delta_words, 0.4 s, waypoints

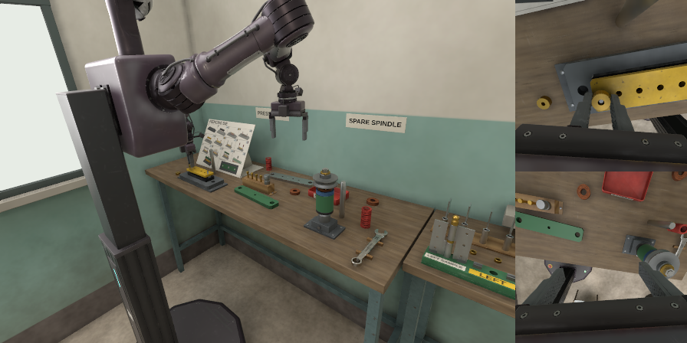R 94 243 929, 0 100 0, 87 0 -49, 110. L -404 474 1360, -1 100 0, 51 1 -86, 26. Base. Camera 561, -3 37 93, 100 8 0

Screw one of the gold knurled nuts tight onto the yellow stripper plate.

R right 0 L down 2 tipaway 0 close 26 B500500500
